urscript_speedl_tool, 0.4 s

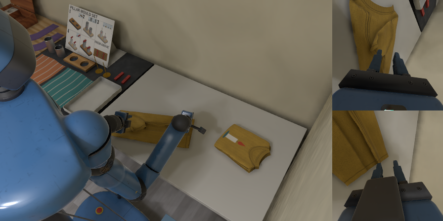R 45 1039 839, 18 73 66, 28 -68 68, 33. L -254 1027 843, 18 72 67, 24 -69 68, 33. Base. Camera 1129, -5 75 66, 100 6 0

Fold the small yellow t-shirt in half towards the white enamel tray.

speedl(in_tool([-0.005, -0.030, -0.017, 0.15, -0.15, 0.57]), a=5) # right
rq_move(150) # right
speedl(in_tool([-0.066, 0.050, 0.039, 0.11, -0.10, 0.34]), a=5) # left
rq_move(148) # left
set_base([0.000, 0.000, 0.000])
